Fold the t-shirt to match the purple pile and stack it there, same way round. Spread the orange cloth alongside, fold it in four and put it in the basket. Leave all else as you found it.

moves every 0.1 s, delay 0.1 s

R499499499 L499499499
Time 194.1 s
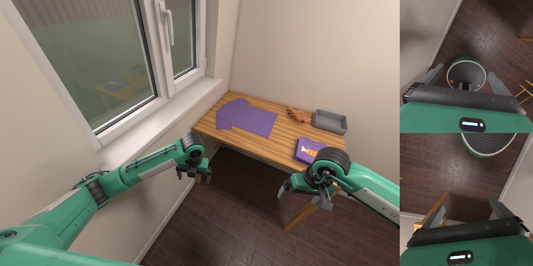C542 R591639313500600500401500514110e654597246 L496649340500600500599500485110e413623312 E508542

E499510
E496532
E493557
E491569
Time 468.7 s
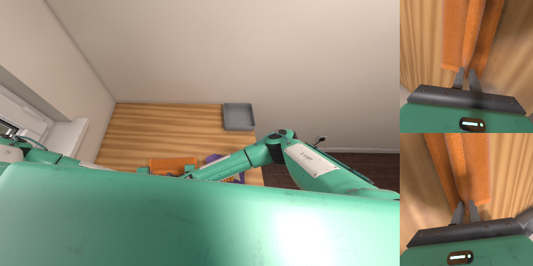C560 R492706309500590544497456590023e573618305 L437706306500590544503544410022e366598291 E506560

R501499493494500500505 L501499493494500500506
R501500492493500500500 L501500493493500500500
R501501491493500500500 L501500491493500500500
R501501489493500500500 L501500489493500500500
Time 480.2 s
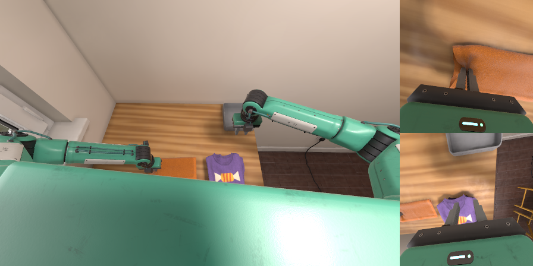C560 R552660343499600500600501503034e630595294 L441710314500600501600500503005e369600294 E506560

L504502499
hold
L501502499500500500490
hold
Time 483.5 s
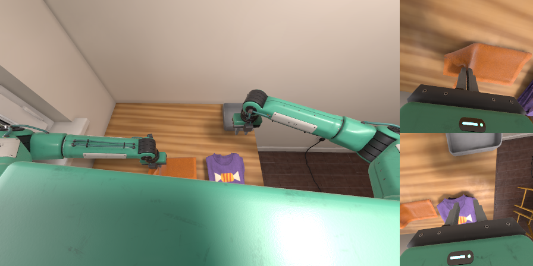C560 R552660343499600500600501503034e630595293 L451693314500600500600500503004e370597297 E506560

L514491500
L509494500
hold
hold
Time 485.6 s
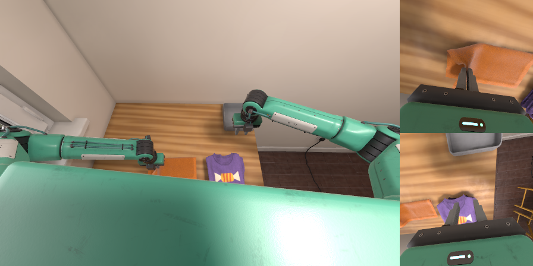C560 R552660343499600500600501503034e630595293 L446698314500600500600500503004e367597295 E506560

L492514499499500500500
L493513499
L495512499
L497511498
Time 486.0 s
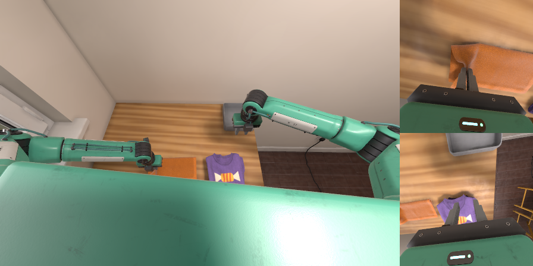C560 R552660343499600500600501503034e630595293 L442704313500600499600500503004e368598293 E506560

L498509498e503502503
L498508499501500500510
L498505500501500500505
L497503499500500500512
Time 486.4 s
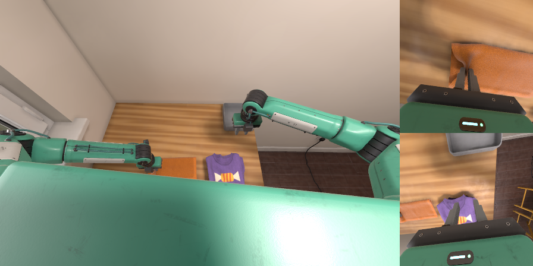C560 R552660343499600500600501503034e630595293 L441708313500600500600500503008e368599294 E506560

L495501499500500499500
L493500499500500498524
L492499499500500497500
L491498499500500496507
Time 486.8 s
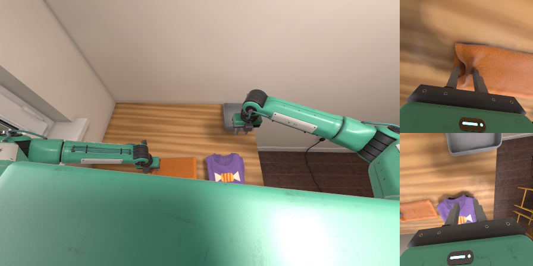C560 R552660343499600500600501503034e630595293 L439708313503600500600497503033e366598292 E506560

L492497499500500494500
L494496499500500493500
L495496499500500494500
L496495499500500495500
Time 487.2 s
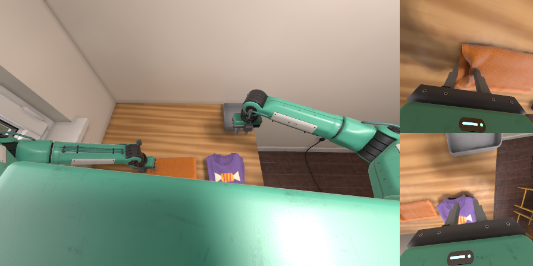C560 R552660343499600500600501503034e630595293 L436707313512599500599488503040e362594289 E506560

L497496499500500496500
hold
L500499499500500499500
hold
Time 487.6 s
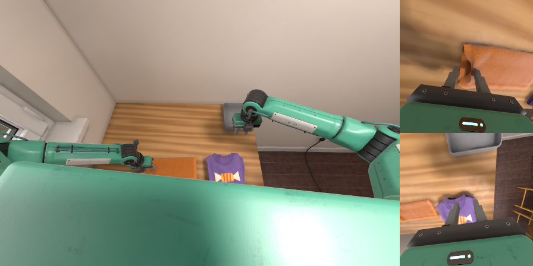C560 R552660343499600500600501503034e630595293 L435706313516599499599484503040e360592287 E506560

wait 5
L501499499
hold
hold
hold
L501499499
L503500499501500501500
L504501499501500502497
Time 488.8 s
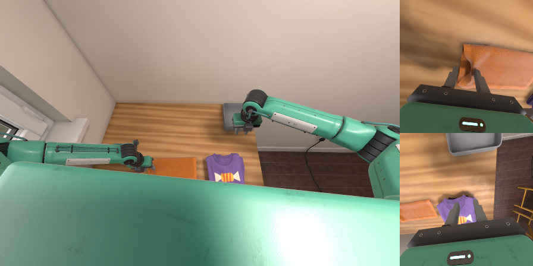C560 R552660343499600500600501503034e630595293 L435706313515599500599485503040e361593287 E506560

L504502499500500502500
L504502499500500502500
L505502499500500502500
L505501499500500502500
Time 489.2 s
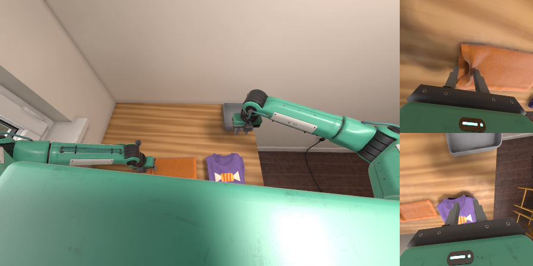C560 R552660343499600500600501503034e630595293 L437707313512599500599488503037e362595289 E506560

L504501499500499502500
L503502499
L502502499501500501500
L501502499
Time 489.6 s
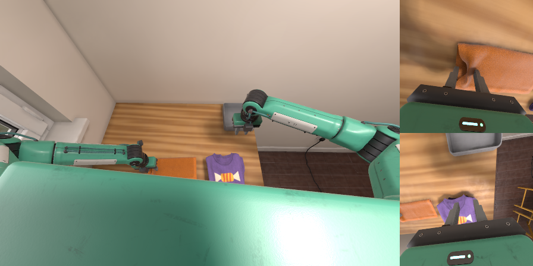C560 R552660343499600500600501503034e630595293 L438708313510599500599490504037e364596289 E506560

L500502499
L500503499
L500503499500500500497
L500502499
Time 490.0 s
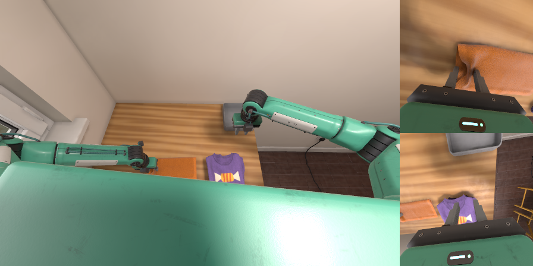C560 R552660343499600500600501503034e630595293 L438710313510599501599490504034e364597289 E506560

L500502499500500501500
L500503499
L500499499500500500500
hold
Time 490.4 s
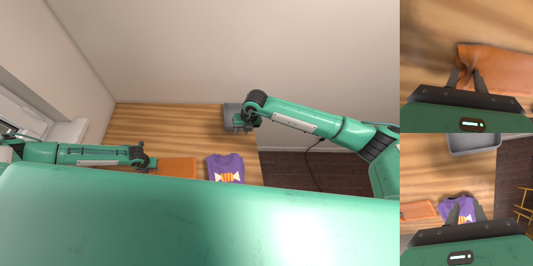C560 R552660343499600500600501503034e630595294 L438710314510600501599490504034e364597290 E506560

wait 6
L500501499
hold
L500501499
hold
L500502499
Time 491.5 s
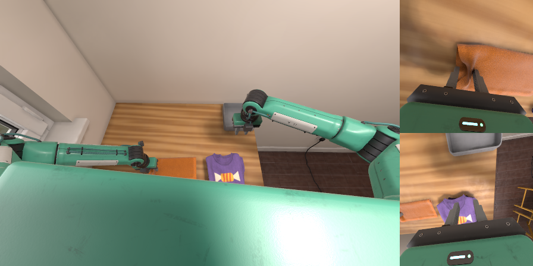C560 R552660343499600500600501503034e630595294 L438710314510600501599490504034e364597290 E506560

hold
L500501499500500500497
L501502499
L502502499499501499496
L503501499
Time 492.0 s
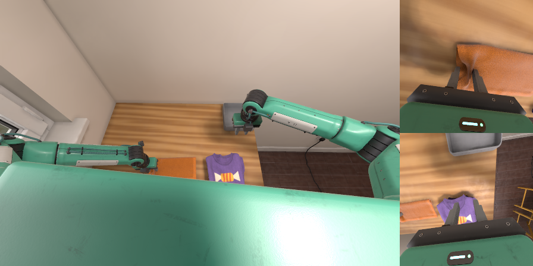C560 R552660343499600500600501503034e630595294 L438710314510600500599490504027e365598290 E506560

L503501499500500498496
L504501499
L504501499500500498495
L504502499500501497500
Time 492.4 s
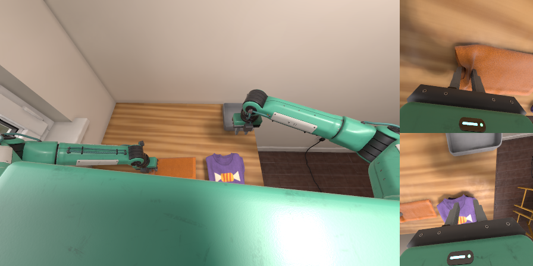C560 R552660343499600500600501503034e630595294 L439710314511599500599489503019e365598290 E506560

L504501499500500497496
L504501498500500497500
L504501498500500496496
L503501498500500495500
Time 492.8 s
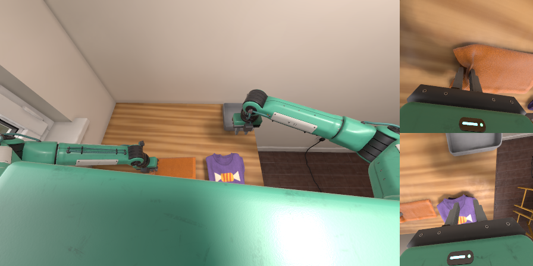C560 R552660343499600500600501503034e630595294 L440710314515599500599485503012e364597289 E506560

L503501499500500496494
L504502499500500497494
L505501499
hold
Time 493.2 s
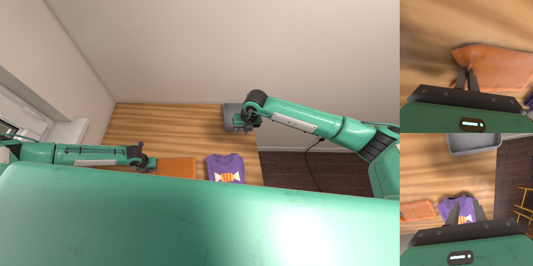C560 R552660343499600500600501503034e630595294 L441710314520598499598480503007e364597289 E506560

hold
L502501499
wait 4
L501498499501500500500
L502496499
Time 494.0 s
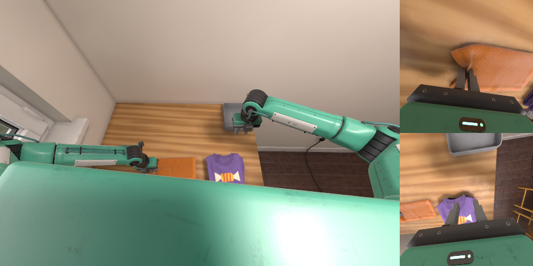C560 R552660343499600500600501503034e630595294 L441710313520598500598480503007e364597289 E506560

L503493499
L503490500
L503487500
L504485500500500501500
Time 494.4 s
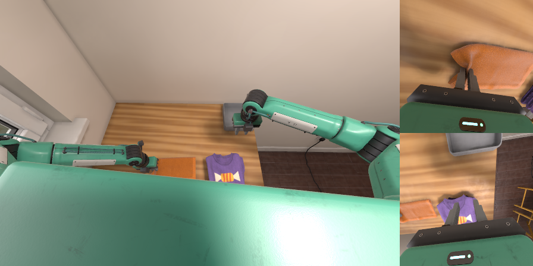C560 R552660343499600500600501503034e630595293 L442706313520598500598480503007e363596288 E506560

L507484499
L508484499500500501500
L510483500500500501500
L512483500500500501500
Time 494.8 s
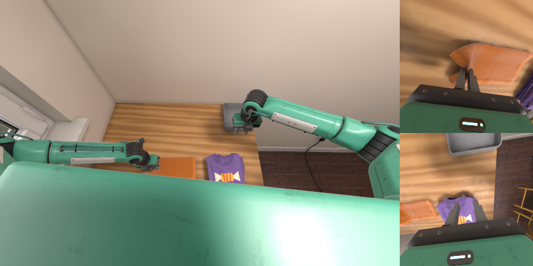C560 R552660343499600500600501503034e630595293 L446699313518598500598482503007e362594289 E506560

L514484500500500501500
L516485500500500501500
L517487500500500501500
L517489499500500501500
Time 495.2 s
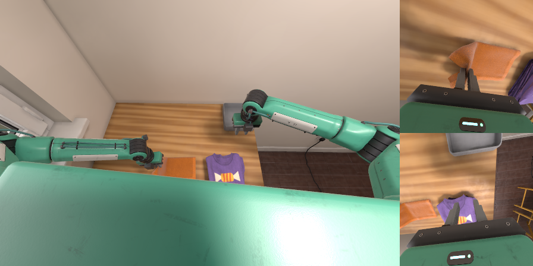C560 R552660343499600500600501503034e630595293 L452693314517599500599483503007e364595292 E506560

L511493499
hold
hold
hold
hold
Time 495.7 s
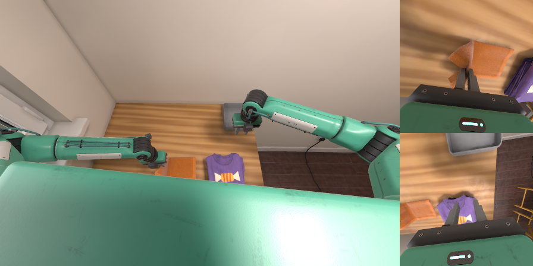C560 R552660343499600500600501503034e630595293 L455692314516599500599484503007e366596293 E506560

hold
L507497500500500504500e509503511
L514495500500500507500e517508518
L519495501501500508500
L520496500501500508500
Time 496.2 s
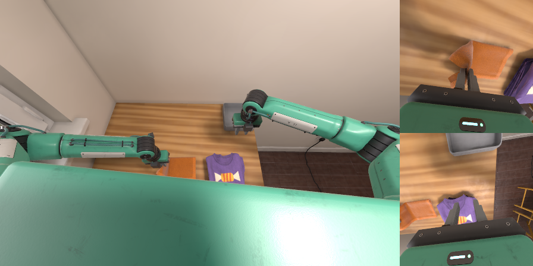C560 R552659343499600500600501503034e630595294 L458690314510600500599490503007e371599298 E506560

L521497500500500508500
L520499500500500508500
L520501500500500508500
L519503499500500508500
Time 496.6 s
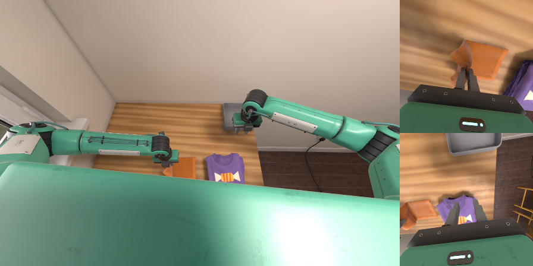C560 R552659343499600500600501503034e630595293 L467690315498600501600502503007e383605305 E506560

L519505500500500508500
L518507500500500508500e531511515
L516508499500500507500e530509513
L514508499500500507500
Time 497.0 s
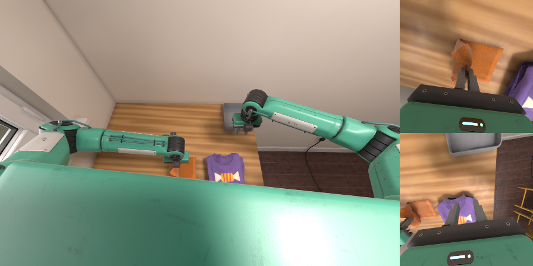C560 R552659343499600500600501503034e630595293 L475693315487599500599513503007e395611311 E506560

L512509499500500507500
L510510500500500506500
L509510500500500506500
L507510499500500506500
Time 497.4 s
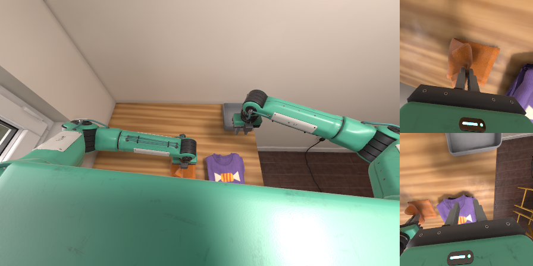C560 R552660343499600500600501503034e630595293 L480697315478597500597522503007e405615313 E506560

L506509499501500506500
L504509499501500505500
L503509499500500504500
L502508499500500504500
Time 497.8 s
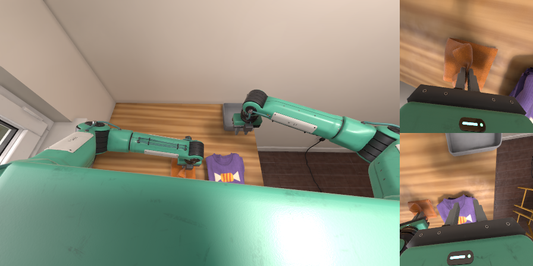C560 R551660343499600500600501503034e630595293 L482702315470595501595530503007e412618313 E506560

L502506499500501504500
L501505499
L500502499500500501500
hold
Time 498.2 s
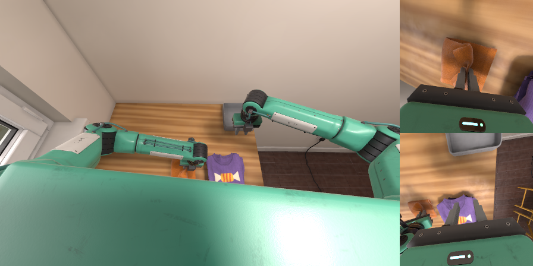C560 R551660343499600500600501503034e630595293 L483705315466594500594534503007e415619313 E506560

hold
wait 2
L499500500
hold
hold
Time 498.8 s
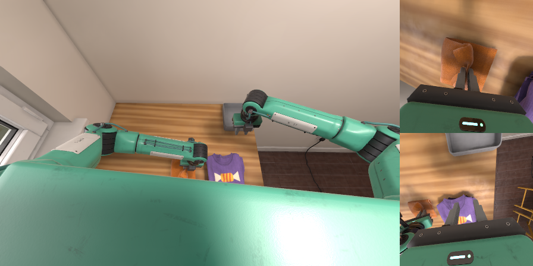C560 R552660343499600500600501503034e630595293 L483705315466594500594534503007e415619313 E506560

L499499499
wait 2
L501498499
L503497499500499500506
L504497500
L504498500500500499513
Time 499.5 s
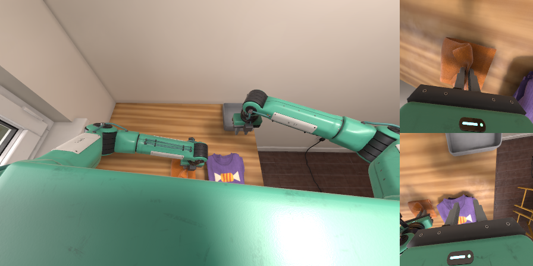C560 R552660343499600500600501503034e630595293 L484704315466594500594534504013e416619313 E506560

L505499499500500496500
L506499499500500494507
L508500499500500493500
L510500499500500492500e497498501
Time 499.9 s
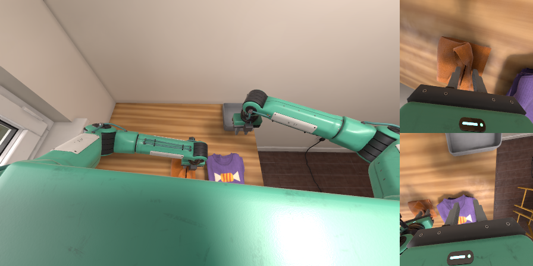C560 R552660343499600500600501503034e630595293 L487704315473596500596527503030e415619313 E506560

L511501499500500492500
L512501500500500491500
L512501500500500491500
L512500500501500492500
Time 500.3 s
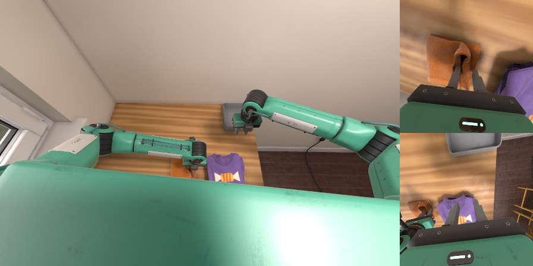C560 R551660343499600500600501503034e630595293 L492704316486599500599514504030e413619312 E506560

L512500500500500493500
L512500499500500493500
L510499499500500494500
L509497499500500495500
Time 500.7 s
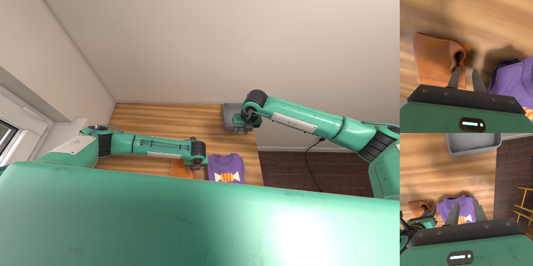C560 R552660343499600500600501503034e630595293 L497705316495600500600505504030e412620311 E506560

L507492500500500496500
L505486499
L500478499
L495473499500500499500e490488508
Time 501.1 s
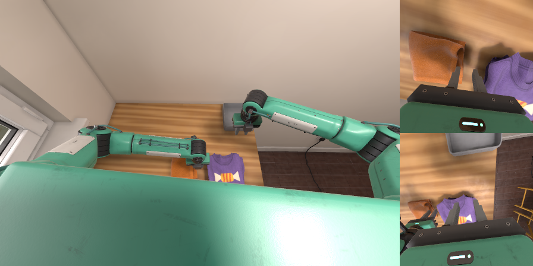C560 R552660343499600500600501503034e630595293 L499699316499600500600501504030e411619311 E506560

L487472499
L481474499
L478480499
L478486499
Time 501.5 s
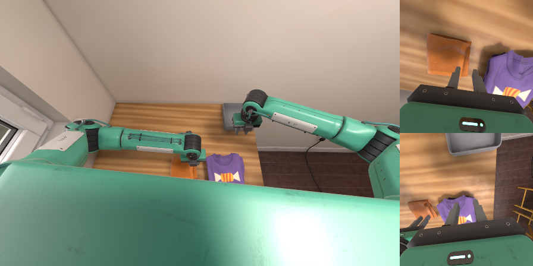C560 R552659343499600500600501503034e630595293 L492688316500600500600500503030e402613313 E506560

L486493498
hold
L500499499
hold
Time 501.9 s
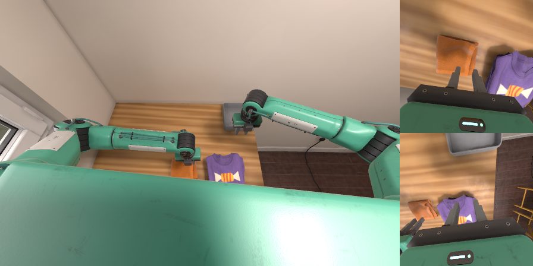C560 R552659343499600500600501503034e630595293 L489686315500600500600500503030e399612312 E506560

hold
hold
L493501499501500499500
L487502499501500498503
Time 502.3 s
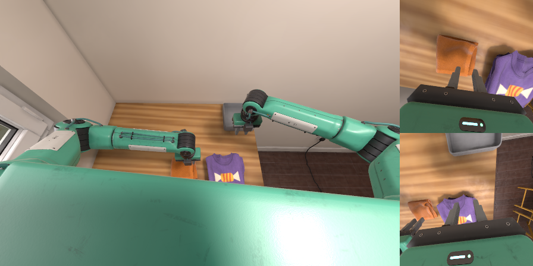C560 R551660343499600500600501503034e630595293 L488687315500600500600500503030e397611311 E506560

L482502499500500497500
L480503499500500497503
L479505498500500496500e478491491
L479506498500500496500
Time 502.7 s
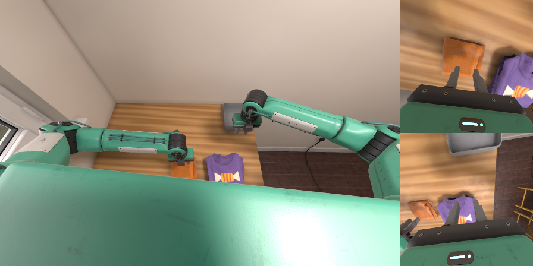C560 R552659343499600500600501503034e630595293 L480688315505600500600495503034e388609307 E506560

L480507498500500495500
L481509498500501495504
L482510498500500495500
L484512498500500495500
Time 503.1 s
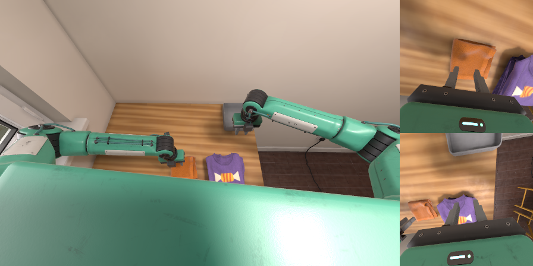C560 R552659343499600500600501503034e630595293 L472692315512599500599488503038e379606301 E506560

L486513498500500496500
L488513499501500496503
L492513499501500496500
L494512498500500496500
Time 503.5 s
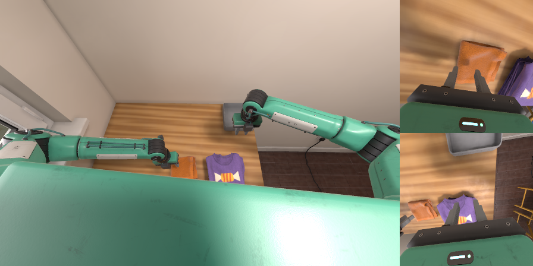C560 R552659343499600500600501503034e630595293 L467698315519598500598481503041e375605297 E506560

L495510499500500497500
L496509498500500498500
hold
L500501499
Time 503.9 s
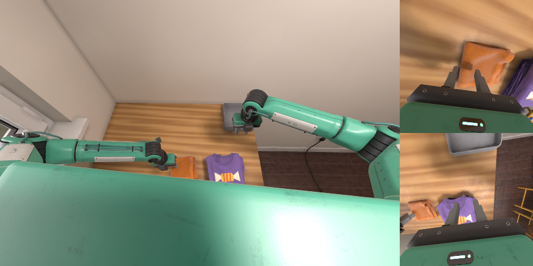C560 R552659343499600500600501503034e630595293 L465702314522598500598478503041e374605295 E506560

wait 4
L501499499
hold
hold
hold
L501501499
L501503499
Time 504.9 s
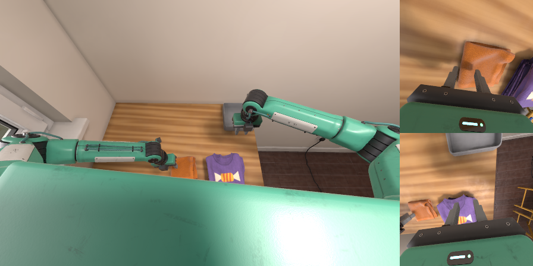C560 R552659343499600500600501503034e630595293 L465702315522598500598478503041e374606295 E506560

L501504499500500499500
L501505499
L501505499
L501505499e504501504
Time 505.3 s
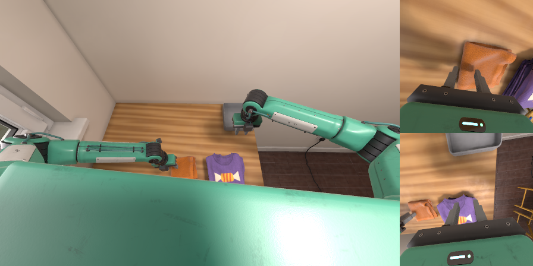C560 R552659343499600500600501503034e630595293 L466704315523597500597477503041e375607295 E506560

L501505499
L500504500
L500503499
L500502499
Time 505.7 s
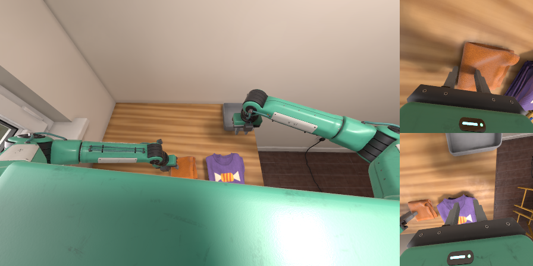C560 R552659343499600500600501503034e630595293 L466707315523597500597477503041e375607295 E506560

L500503499
L500503499
L500503499
L500502499
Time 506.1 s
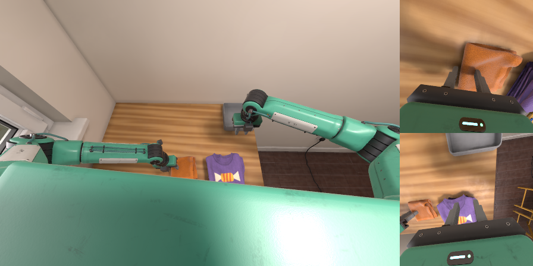C560 R552659343499600500600501503034e630595293 L466708315523597500597477503041e376608295 E506560

L500502499
L500503499
L500504499
L500503499
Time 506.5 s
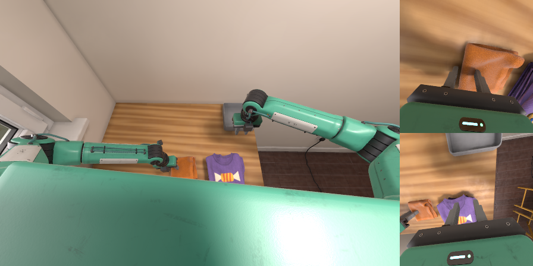C560 R552659343499600500600501503034e630595293 L466709315523597500597477503041e376609295 E506560

L500503499
L500499499
hold
hold
